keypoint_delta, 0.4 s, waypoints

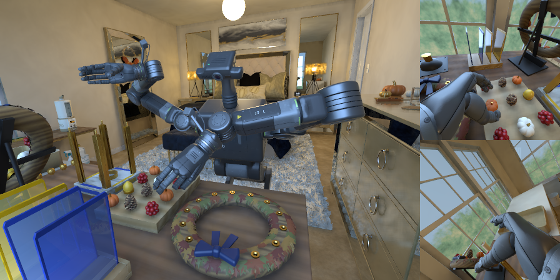R -387 -40 750, -33 18 -93, -94 -15 30, 96, tips 15 -12 123, 21 106 124, 4 106 125, -13 107 122, -28 104 102. L -135 270 536, -61 76 22, 35 0 94, 55, tips 15 -12 124, 24 -82 126, 6 -82 125, -10 -40 66, -21 -39 60. Base. Camera 357, -1 27 96, 100 4 0

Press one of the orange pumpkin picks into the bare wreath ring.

R500500499499501501499500501 L500530500494501488503501512t500494500i500507500m500508500r500500499l501501500 B500500500
